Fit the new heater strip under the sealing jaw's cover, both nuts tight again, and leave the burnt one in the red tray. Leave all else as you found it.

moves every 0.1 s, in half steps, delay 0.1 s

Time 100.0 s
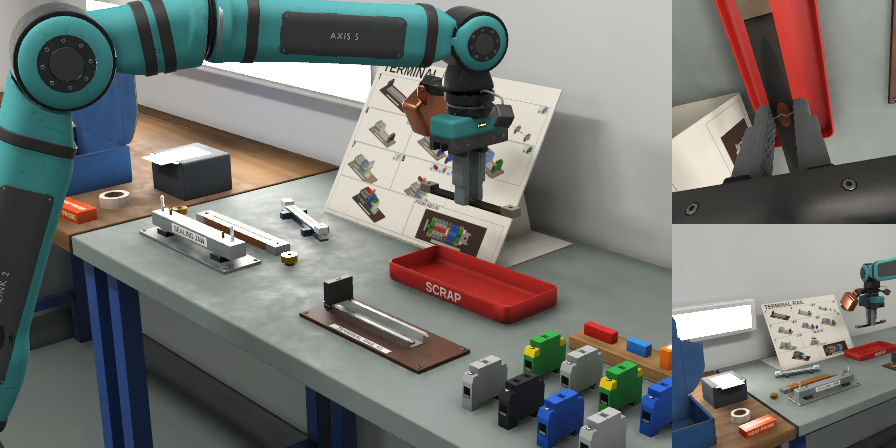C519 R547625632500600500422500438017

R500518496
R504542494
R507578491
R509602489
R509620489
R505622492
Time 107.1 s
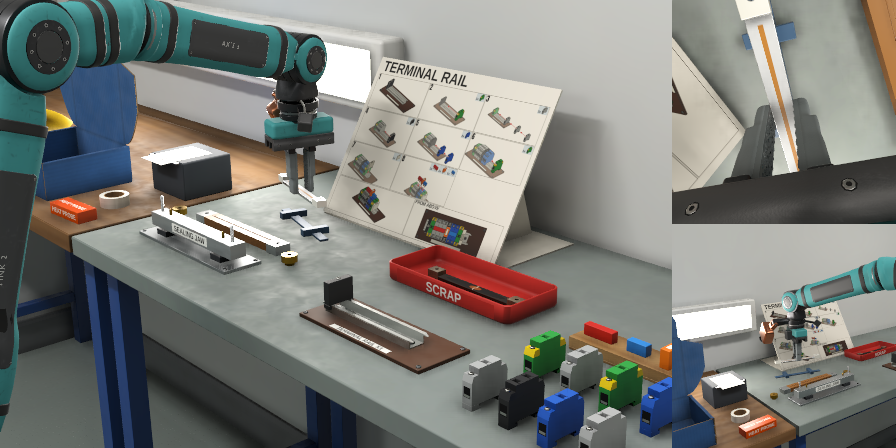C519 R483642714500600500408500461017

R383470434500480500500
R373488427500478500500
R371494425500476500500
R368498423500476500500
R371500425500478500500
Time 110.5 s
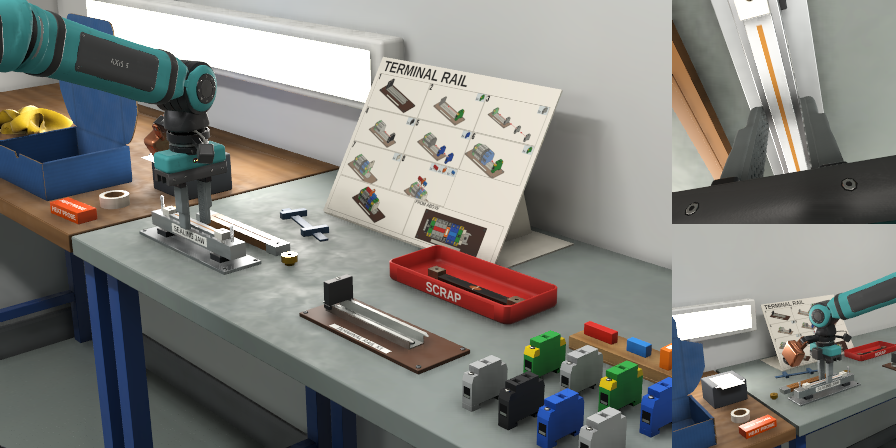C519 R440649688500600500421501438028

R513442509500500500510
R534428526
R559434548500500500514
R581452565
R583470564500500500506
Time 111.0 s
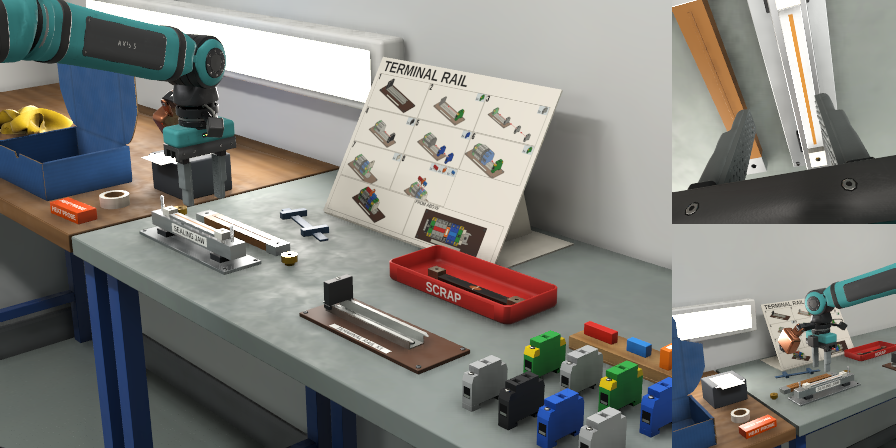C519 R446639693500600500421500438050

R572482555
R551488539
R527492520500500500500
hold
hold
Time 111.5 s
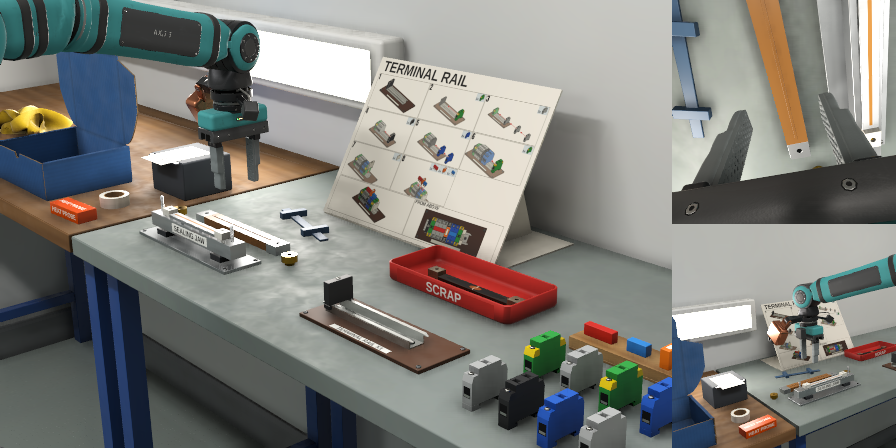C519 R457636702500600500421500438056

hold
R498514500500500500497
R498534500
R500562500500500500495
R500580500500500500493
R500590498
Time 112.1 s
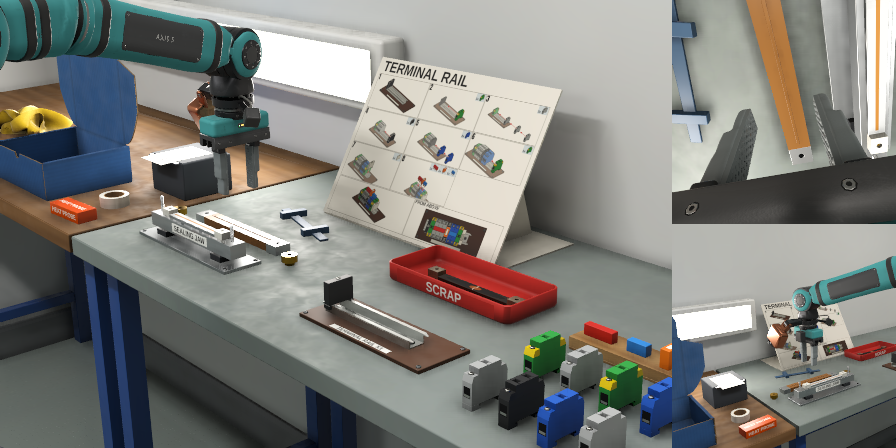C519 R458640702500600500421500438048

R498590498
R498574498
R498556500
R498532498
hold
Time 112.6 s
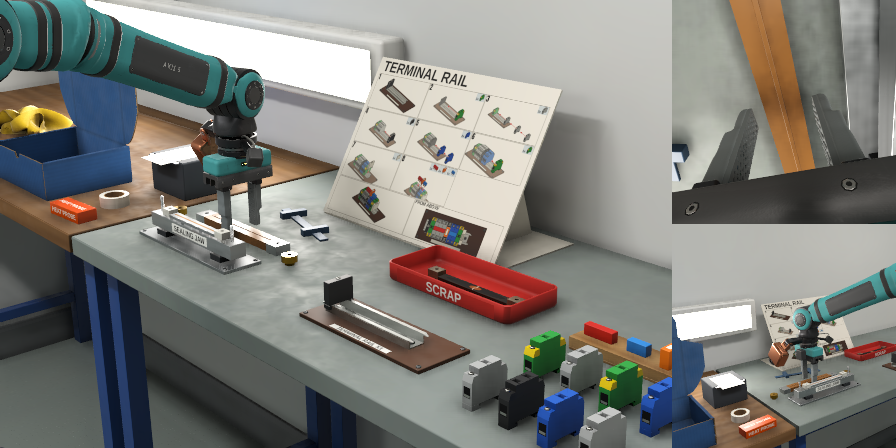C519 R458657702499600500421500438046

hold
R498500498500500498460
R498498500500500498460
R498498500500500500466
hold
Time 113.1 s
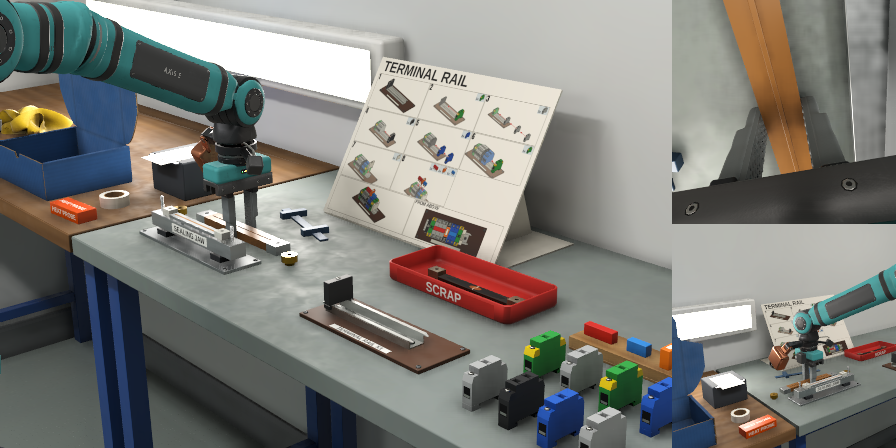C519 R458659702500600500421500438029

hold
hold
R500478498
R500456498
R500426498
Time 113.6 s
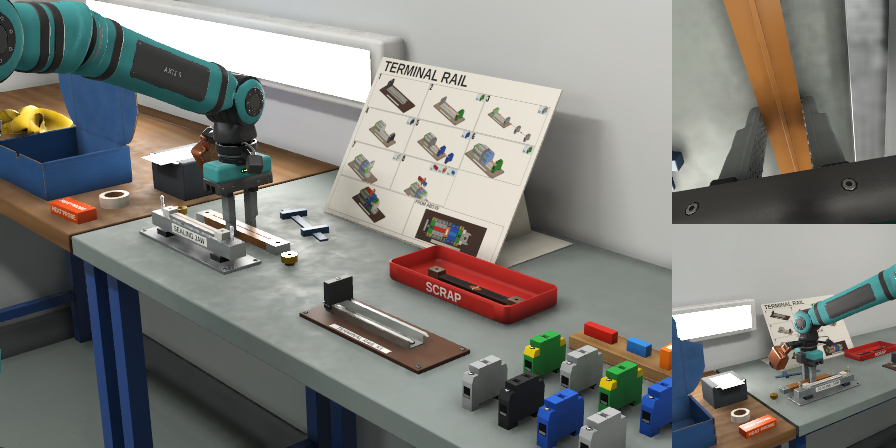C519 R458658702500600500421500438029

R496404498
R489392493
R479394483
R453420463
R428450443
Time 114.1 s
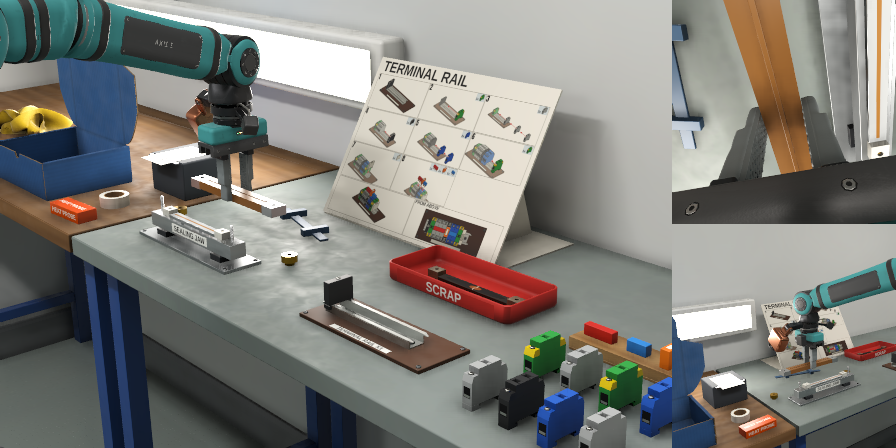C519 R456640701500600500421500438029

R411478430
R411496430
R432514449
R460526469500500500500
R481526485
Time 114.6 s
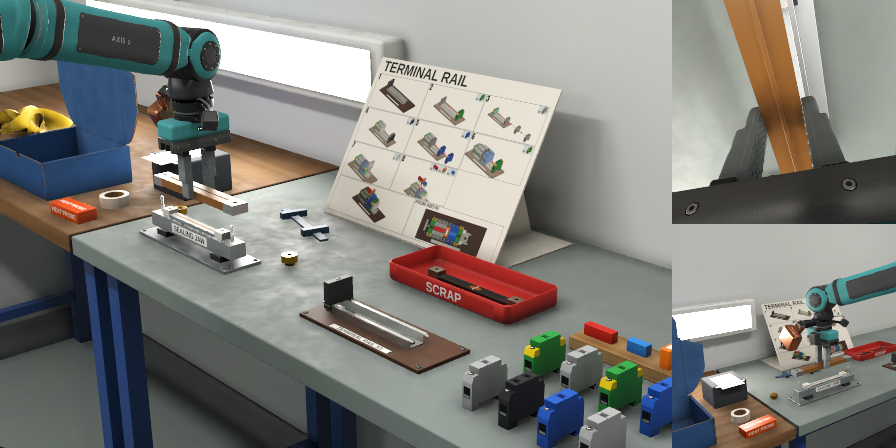C519 R441638690500600500421500438029

hold
hold
hold
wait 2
R500500498
R500506498
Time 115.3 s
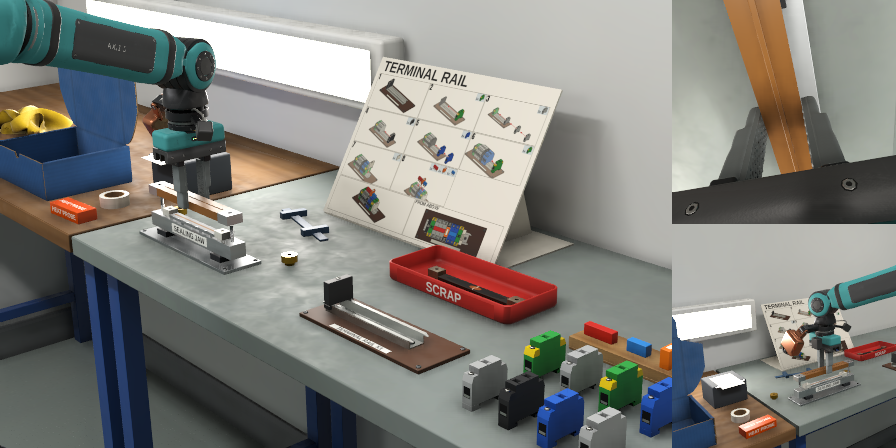C519 R440641689500600500421500438029

R500510498
R498512498
R498512498
R498512498
R498512498
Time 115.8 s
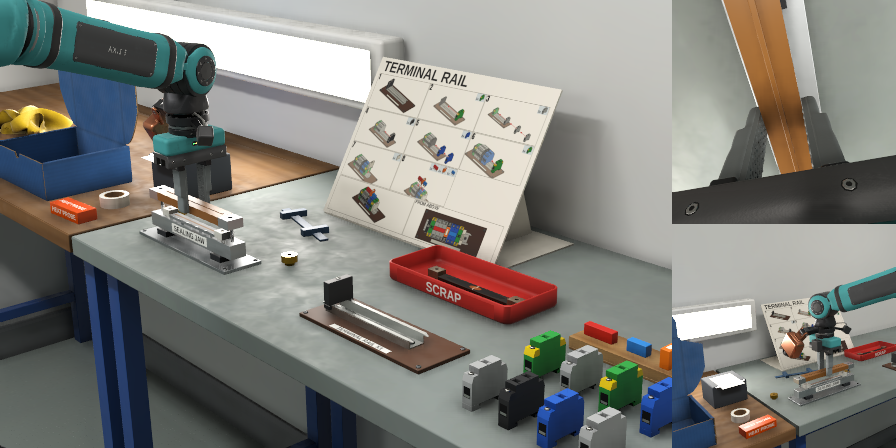C519 R440643688500600500421500438029

R500512498
R500512498
R500512498
R498512500
R498512500
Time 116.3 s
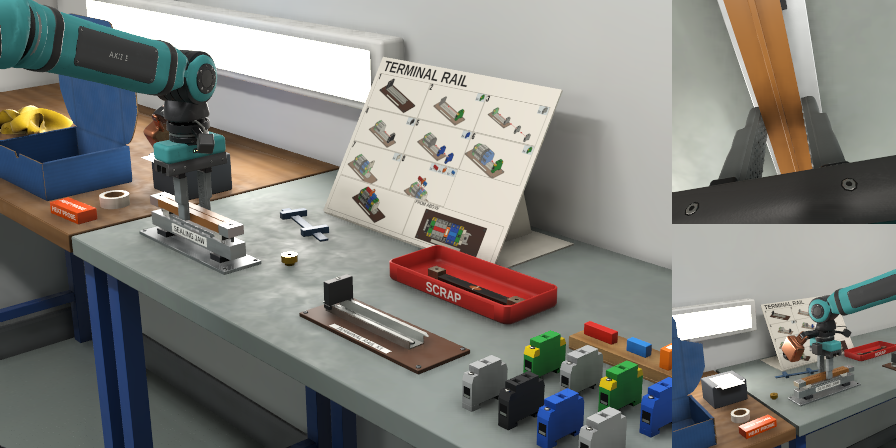C519 R440646688500600500421500438029

R498514498
R498512498
R498508498
hold
hold
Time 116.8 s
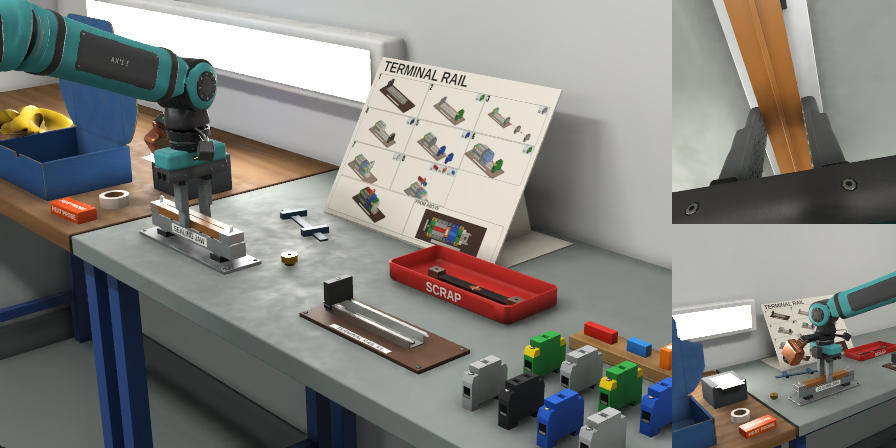C519 R440649688500600500421500438029

R500500498500500500516
hold
hold
hold
R498494500
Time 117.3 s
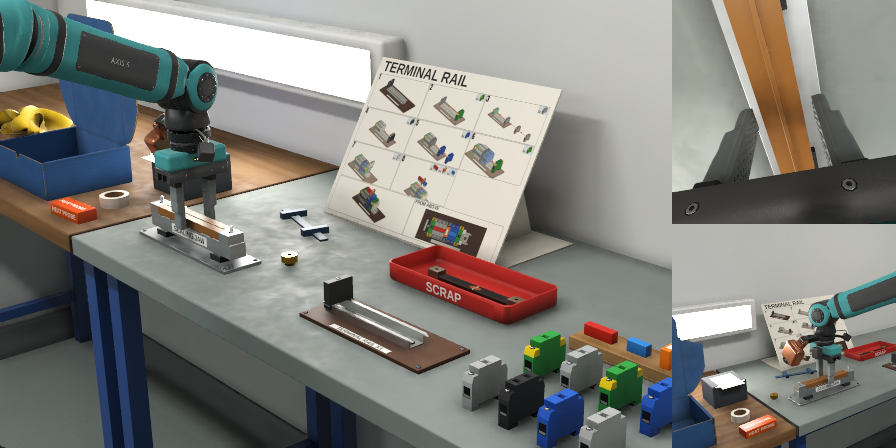C519 R440649688500600500422500438045

R498472500
R498450502500506500500
R493432519500536500500
R487430539500574500500
R480448560500606500500
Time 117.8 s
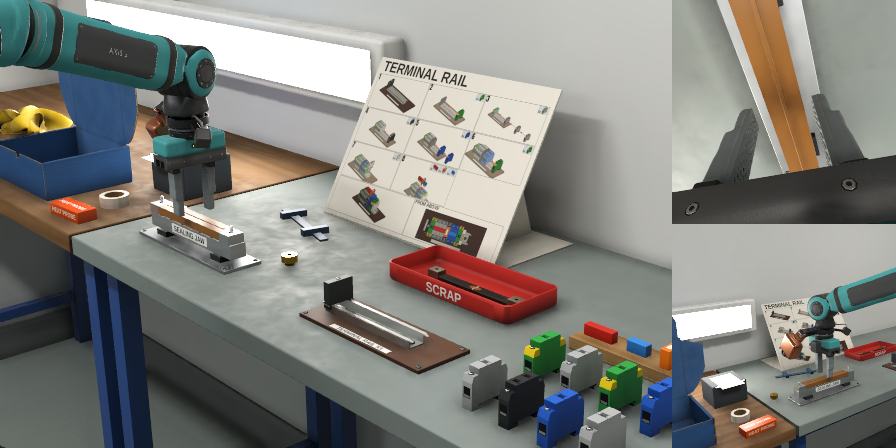C519 R440642690500600500416500445045

R479470572500626500500
R477488574500634500500
R475494576500638500500
R475496576502638500500
R475498578500638500500
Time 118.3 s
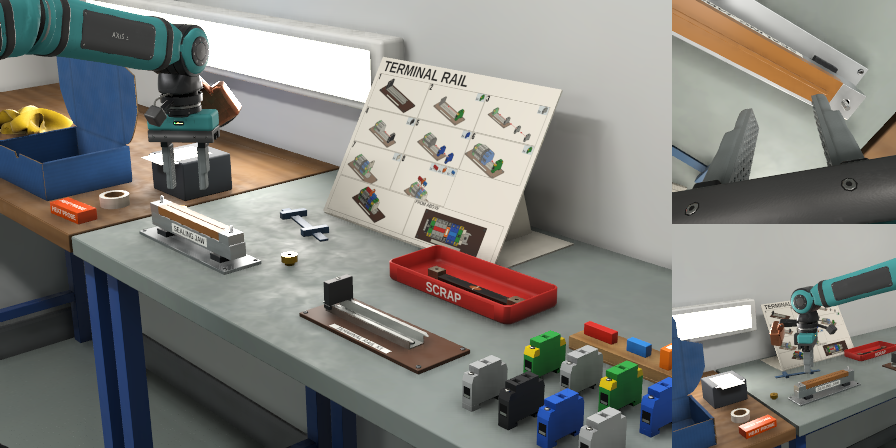C519 R436637704500600500404500527045

R477498578500638498500
R477498578500640500500
R477498576500640500500
R475498576500640500500
R477502574500640500500
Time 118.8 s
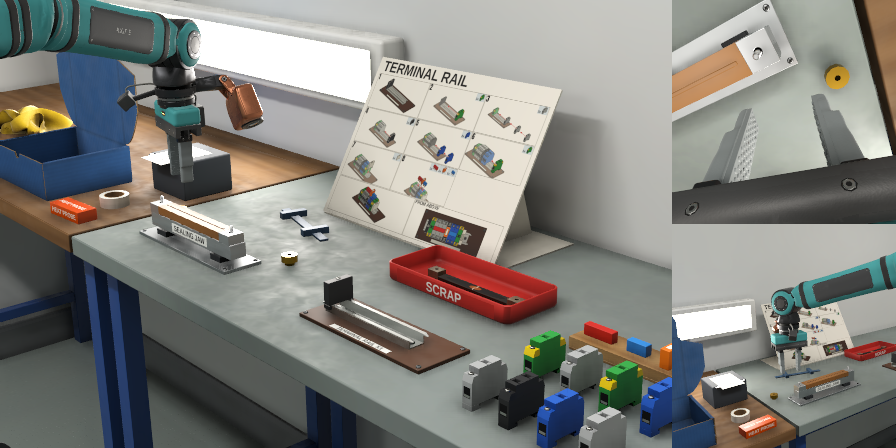C519 R431637719500600500465500594045

R479508568500642500500
R482520555500642500503
R487534541500640500500
R492542527500624500504
R495542514500600500500
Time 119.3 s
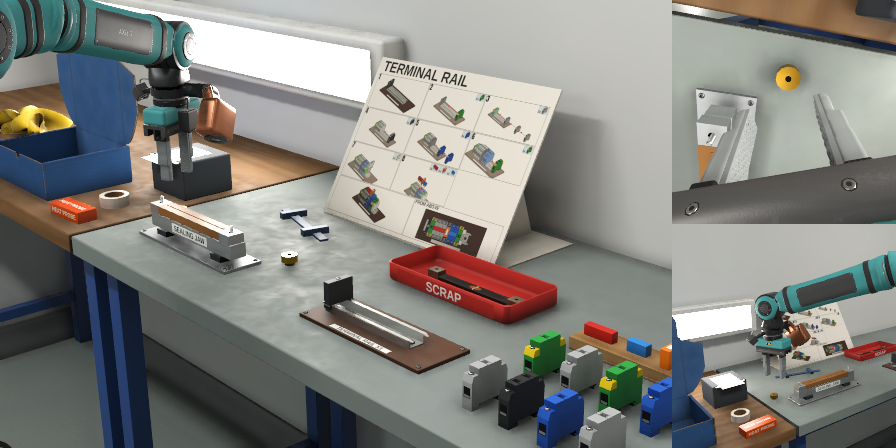C519 R428641731500600500556500583049

R496532506500570500500
hold
hold
R500500498
hold
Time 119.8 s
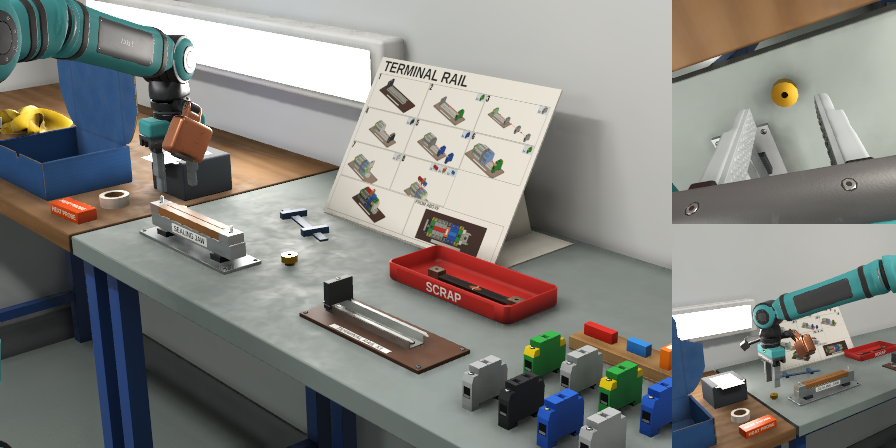C519 R427646732500600500583500555049

hold
hold
R500512498500500500495
R500528498500498500491
R500548498
R500560498500496500500
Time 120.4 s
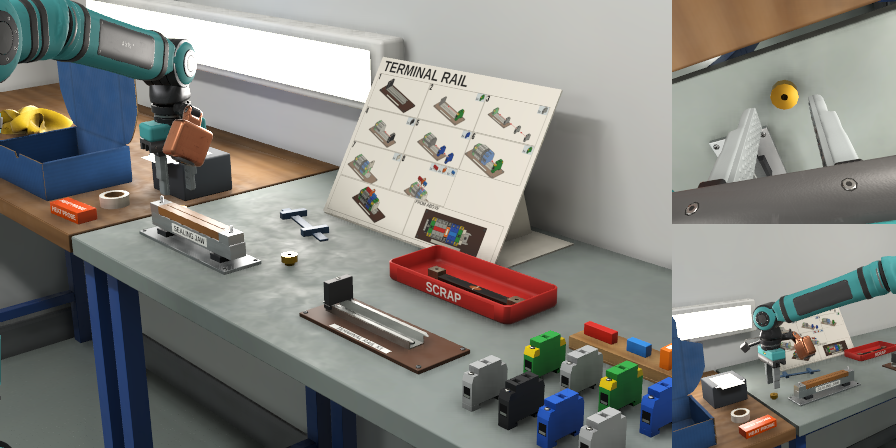C519 R427649732500600500583500555040

R500558498
R500546498
R500528498
hold
hold
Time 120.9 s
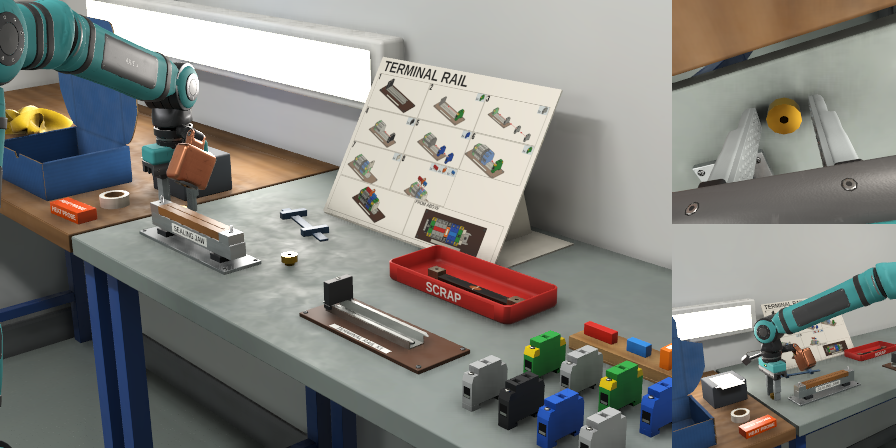C519 R427658732500600500582500557040

R498498498500500500460
hold
hold
hold
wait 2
R500492498502480500500
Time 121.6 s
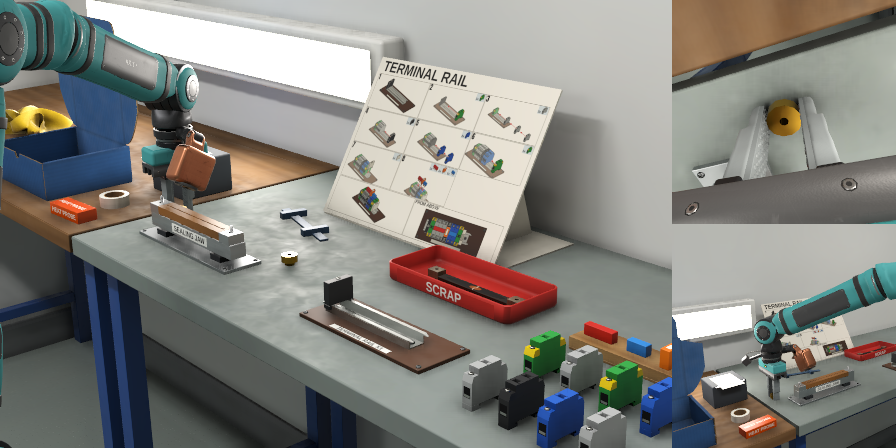C519 R427659732500600500582500557025

R500484498502454500500
R500472498500420500500
R500464498500396500500
R500460500500378500500
R500458498500368500500
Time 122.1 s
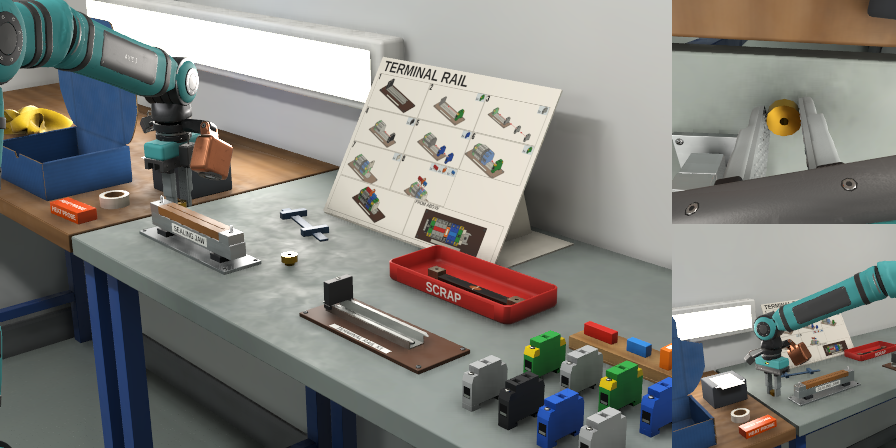C519 R427655732500600500552500585025

R500456498502364500500
R500456498502362498500
R498456498502362500500
R498456498502362500500
R498456498500362500500
